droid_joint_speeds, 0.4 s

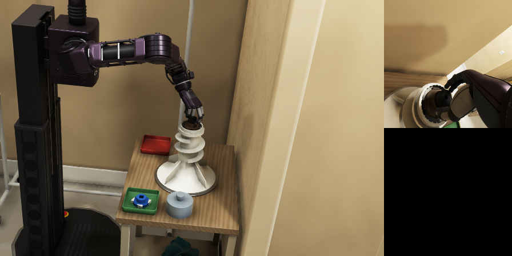R joints 110 14 -128 106 -108 78 -43, 502 -64 278, -1 1 -100, 73 -68 -1, 42, tips 13 12 104, 20 66 105, 5 67 105, -8 34 53, -18 33 46. Torso joints 725. Base. Camera 472 -1764 1208, 2 87 -50, 99 4 10

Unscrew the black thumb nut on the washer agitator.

[0.13, -0.60, -0.49, -0.84, 1.41, 0.05, 0.68, 0.60, -0.001, -0.001, 0.000, 0.000, -0.012, 0.000, 0.002, -0.012, 0.000, 0.000, -0.001, 0.002, 0.001, 0.000, 0.004, 0.002, 0.000, 0.000, 0.000]
